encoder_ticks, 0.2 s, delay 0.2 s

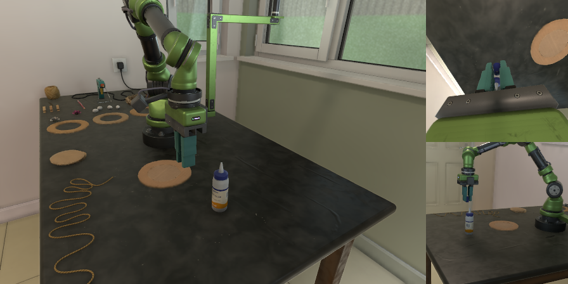R joints 35 32 35 86 -42 80 -115, 457 -83 157, 0 0 -100, -100 -9 0, 17. Camera 924 -256 424, -81 42 -42, 45 89 3
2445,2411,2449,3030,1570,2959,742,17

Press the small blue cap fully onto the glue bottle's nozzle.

2345,2400,2469,2999,1552,3016,828,9
